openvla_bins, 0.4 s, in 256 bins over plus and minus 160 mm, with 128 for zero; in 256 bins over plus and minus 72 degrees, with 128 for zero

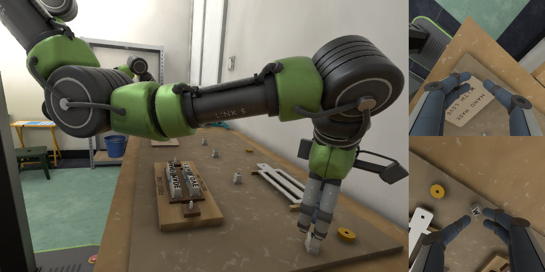R 183 142 340, -10 97 23, -59 13 -80, 21, tips 0 -19 145, 12 19 147, -12 18 147. L -252 -97 975, -6 96 26, 64 -16 75, 21, tips 0 20 146, 12 -19 147, -12 -18 147. Base. Camera 1080, 7 -96 -27

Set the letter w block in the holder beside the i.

126 141 133 128 129 128 41 128 128 128 128 128 128 128 128 128 128 128 128 128 128 128 42 128 128 128 128 128 128 128 128 128 128 128 128
